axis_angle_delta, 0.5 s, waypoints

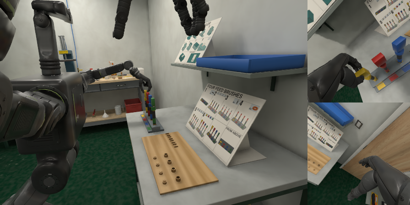R 323 -422 498, 0 0 -100, 100 -1 0, 96, tips 15 -12 123, 21 106 124, 4 106 125, -13 107 122, -28 104 102. L 442 501 199, 0 0 -100, -100 10 0, 14, tips 15 -31 124, 24 -60 125, 6 -60 125, -10 -40 64, -21 -39 58. Base. Camera 255 -701 462, 19 94 -28, 97 -22 -7

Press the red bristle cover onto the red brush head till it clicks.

right position: -0.1 -0.1 0.0; rotation: 0.19 0.40 0.90 0.5
left position: 0.0 0.0 -0.1; rotation: -0.01 -0.01 1.00 5.4; gripper: 0.0; thumb: 0.1 -1.4 -0.4; index: -0.1 0.7 -0.2; middle: 0.0 0.6 -0.3; ring: 0.0 0.0 -0.5; little: 0.0 0.0 -0.3
base: 0.0 0.0 0.0
